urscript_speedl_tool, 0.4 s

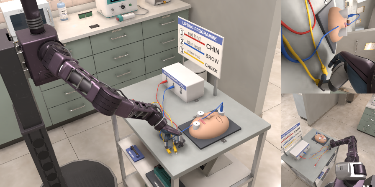R 83 925 878, 6 80 -60, 99 0 10, 15, tips 19 19 91, 14 57 91, 6 36 62, -8 34 55, -18 33 50. Base. Camera 938, -4 57 82, 100 8 0

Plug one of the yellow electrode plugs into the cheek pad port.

speedl(in_tool([-0.027, 0.001, -0.031, 0.00, 0.00, 0.00]), a=5)
rq_move(206)
set_thumb([-0.012, 0.003, -0.002])
set_index([0.000, 0.000, 0.000])
set_middle([0.000, 0.000, 0.000])
set_ring([0.000, 0.000, 0.000])
set_little([0.000, 0.000, 0.000])
set_base([0.000, 0.000, 0.000])
